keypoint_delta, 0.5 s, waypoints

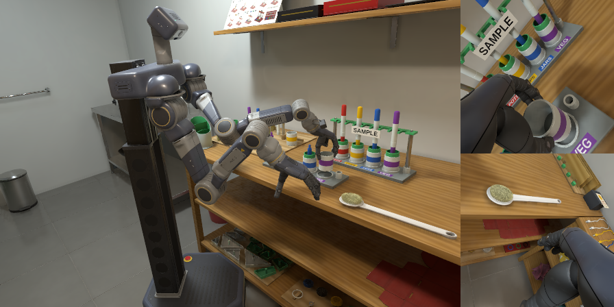R 163 472 829, 0 100 0, 100 0 -9, 96, tips 15 -12 123, 21 106 124, 4 106 125, -13 107 122, -28 104 102. L 358 491 1164, -1 100 0, -93 -1 -36, 51, tips 15 -13 124, 24 -79 125, 7 -79 125, -10 -43 56, -22 -42 51. Base. Camera 602, -3 36 93, 100 9 0

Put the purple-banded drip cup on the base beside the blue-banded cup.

R500500500500500499500500499 L500508500515500506487500495t501482498i499509499m500509498r500500500l501501501 B500500500
